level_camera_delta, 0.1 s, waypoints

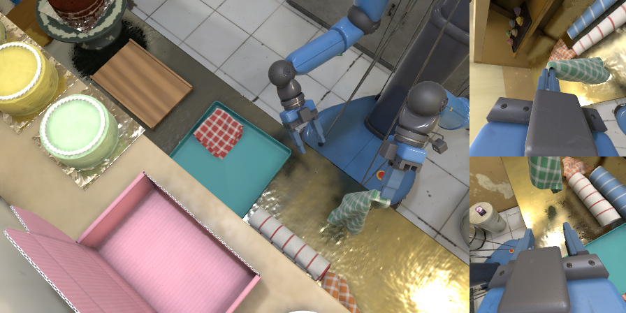R 164 1102 417, 39 55 -74, -85 -11 -52, 60. L 298 905 221, -30 57 -76, -11 77 62, 3. Base. Camera 2078, -5 94 33, 100 5 0

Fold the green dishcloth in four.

R500500500 L499499501508482521501 B500499500
